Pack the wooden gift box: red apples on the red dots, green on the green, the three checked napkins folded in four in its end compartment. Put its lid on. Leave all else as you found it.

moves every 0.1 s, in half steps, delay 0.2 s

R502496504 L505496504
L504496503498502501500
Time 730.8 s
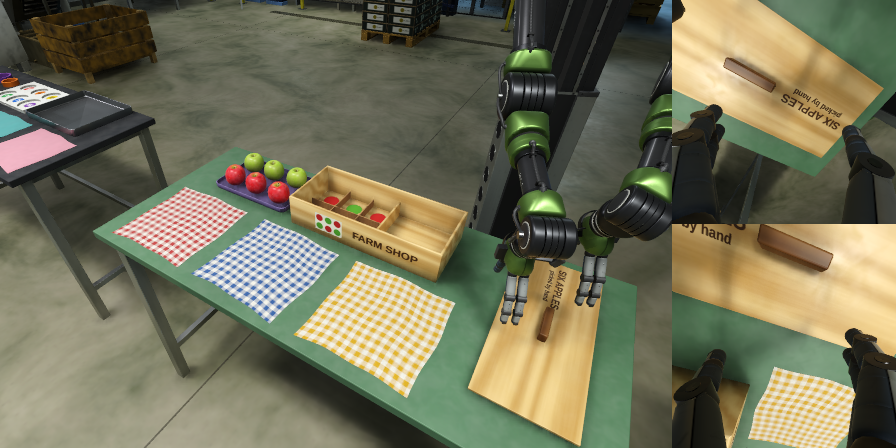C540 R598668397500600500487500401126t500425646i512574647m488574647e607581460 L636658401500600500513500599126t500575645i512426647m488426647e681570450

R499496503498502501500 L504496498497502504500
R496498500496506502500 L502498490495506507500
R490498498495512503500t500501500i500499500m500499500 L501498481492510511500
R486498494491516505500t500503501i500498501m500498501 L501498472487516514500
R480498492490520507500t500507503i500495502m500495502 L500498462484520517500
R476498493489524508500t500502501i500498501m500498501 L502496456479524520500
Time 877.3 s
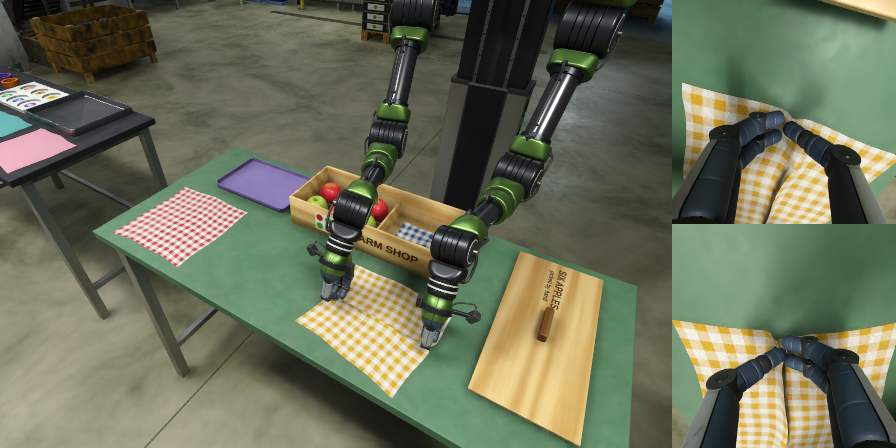C540 R504688410501600502555498584000t500494641i512507644m488507644e541631506 L556688379501600502459502409000t500508643i512492645m488491645e617633461

Rm500487494 Lt500484491m500513494
Rm500487494 Li500512494m500512494
Lm500511495
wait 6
L503496501t500488493i500511495m500509495
L503494501t500496499i500504499m500502499
L501490502t500513503i500489502m500488502
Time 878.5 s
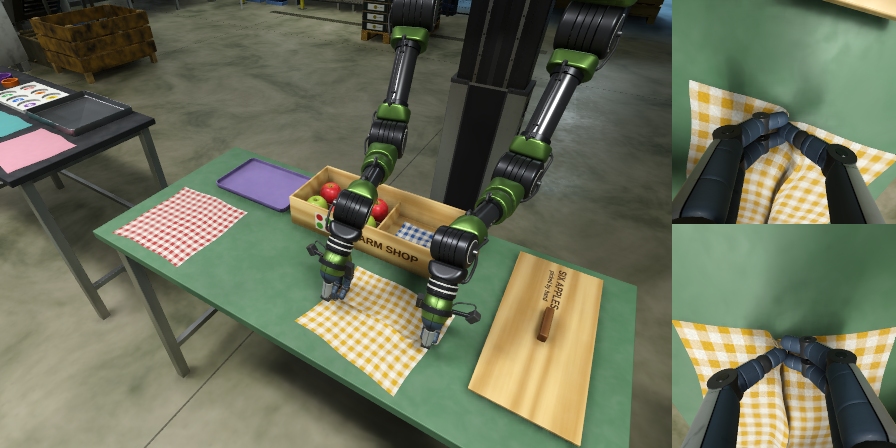C540 R504688410501600502555498584000t500494641i512505644m488506644e541631506 L556688379501600502459502409000t500502641i512496644m488497644e617633462

L500484500t500513504i500490503m500490503
L497480499t500520504i500483503m500483503
L493480495t500508502i500493501m500494501
L486484491500504500500t500511500i500489500m500489500
L482486487502508499500t500508500i500491500m500491500
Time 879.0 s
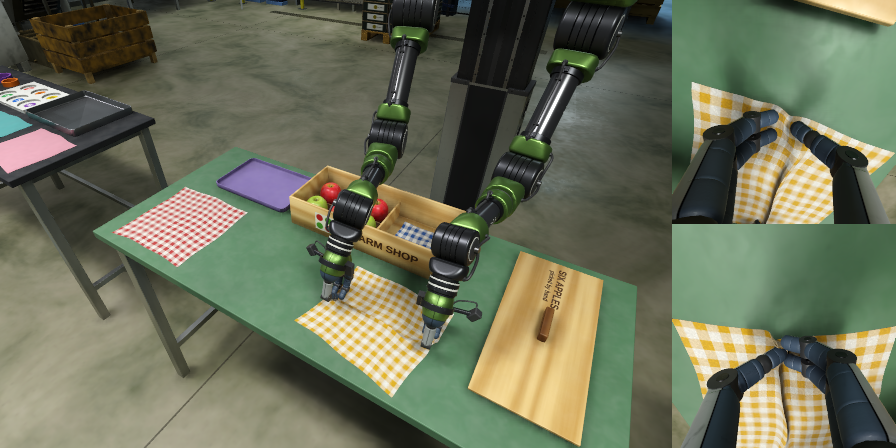C540 R504688410501600502555498584000t500494641i512505644m488506644e541631506 L556685379501600502459502409019t500519645i512483647m488483647e617633461

L479490486502510499500t500507500
L481496485500510500500
L485502490500508500500
L491506496
hold
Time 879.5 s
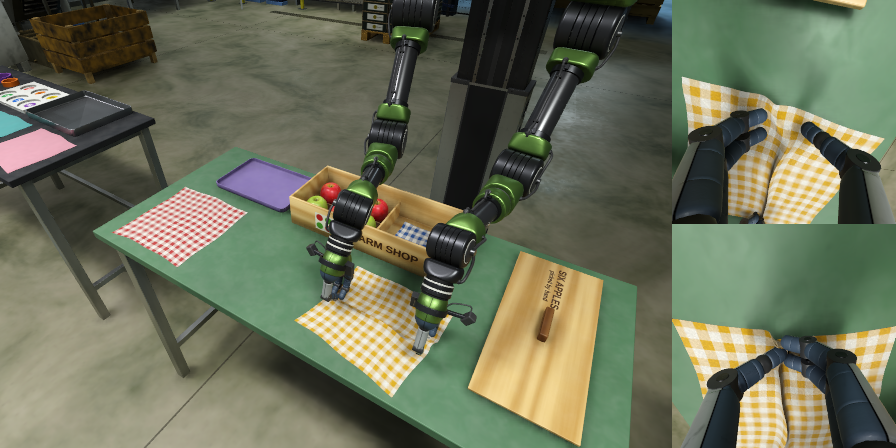C540 R504688410501600502555498584000t500494641i512505644m488506644e541631506 L552684375501600503454503411037t500528645i512473647m488474647e614628458

hold
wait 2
L497500504498500501500t500507500i500493500m500493500
L496502505
L496506505498500501500t500506500m500494500
L497508504
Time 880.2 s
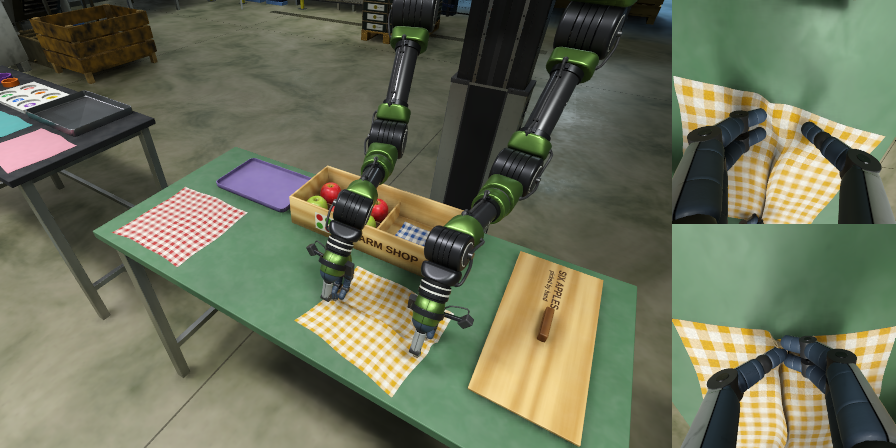C540 R504688410501600502555498584000t500494641i512505644m488506644e541631506 L551684375501600503453503412040t500529645i512472647m488472647e613627457

L499510503
L501512502
L501512502
L501510502
L502508504
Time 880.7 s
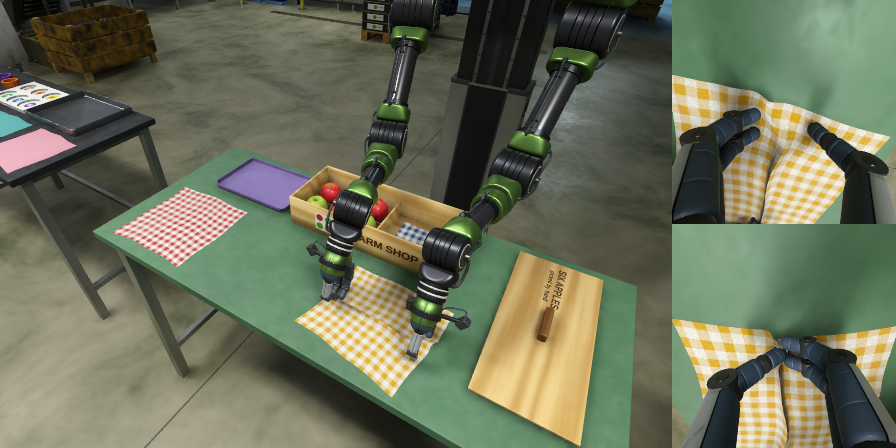C540 R504688410501600502555498584000t500494641i512505644m488506644e541631506 L550687375501600502453502412052t500535645i512466647m488466647e613627457

L502510504
hold
hold
Lt500502501
hold
hold
